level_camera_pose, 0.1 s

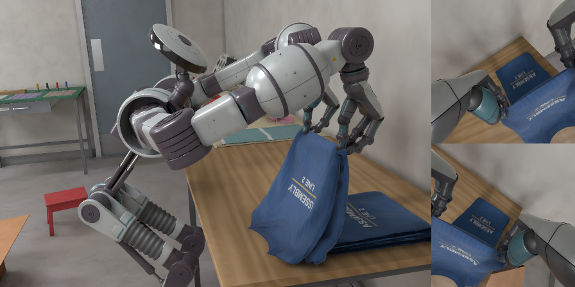R 316 320 1011, -40 91 -9, 90 41 18, 0, tips 22 45 154, 30 62 155, 9 62 155. L 268 328 1214, -41 91 -9, -89 -42 -19, 0, tips 22 -47 153, 30 -64 155, 7 -62 153. Base. Camera 608, -1 28 96, 100 5 0
R579580503460591491590541518000t500500500i500500500m500500500 L567582553459591491411458481000t500500500i500500500m500500500 B500500500

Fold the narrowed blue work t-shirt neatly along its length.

R571572502462592493590539519000t504540482i498474487m498488494 L559574553461592492410460482000t504464484i498524488m500508495
